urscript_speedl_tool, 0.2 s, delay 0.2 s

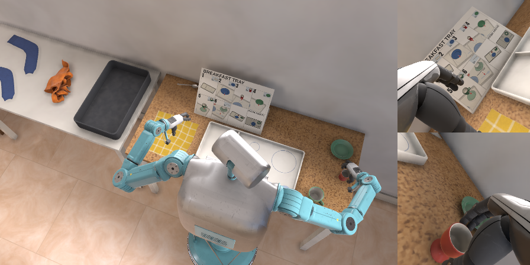R 710 1790 651, -2 99 11, -14 -11 98, 63, tips 15 7 125, 21 85 126, 4 85 125. L -161 1654 885, 18 97 18, -69 26 -67, 96, tips 15 12 123, 21 -106 124, 4 -106 125. Base. Camera 1847, -4 89 45, 100 4 0

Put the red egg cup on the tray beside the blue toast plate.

speedl(in_tool([0.000, 0.000, 0.000, 0.00, 0.00, 0.00]), a=5) # right
rq_move(119) # right
set_thumb([0.000, 0.010, 0.000]) # right
set_index([0.000, -0.013, 0.000]) # right
set_middle([0.000, -0.014, 0.000]) # right
speedl(in_tool([0.000, 0.000, 0.000, 0.00, 0.00, 0.00]), a=5) # left
rq_move(0) # left
set_thumb([0.000, 0.000, 0.000]) # left
set_index([0.000, 0.000, 0.000]) # left
set_middle([0.000, 0.000, 0.000]) # left
set_base([0.000, 0.000, 0.00])
